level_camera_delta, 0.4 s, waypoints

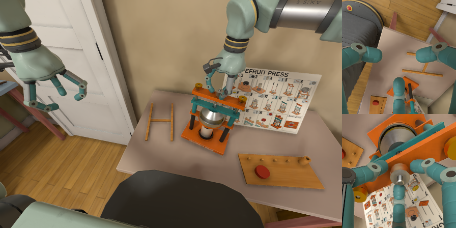R 177 305 394, 0 100 1, -2 -1 100, 36, tips 0 -26 146, 23 13 146, -22 13 146. L -301 262 295, 0 100 1, -63 0 78, 50, tips 0 33 133, 28 -16 134, -28 -16 134. Base. Camera 601, 0 73 68, 100 0 0

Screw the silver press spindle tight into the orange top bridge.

R500499500500501500491t500504500i496498500m504498500 L500500500500500500501t500500500i500500500m500500500 B500500500
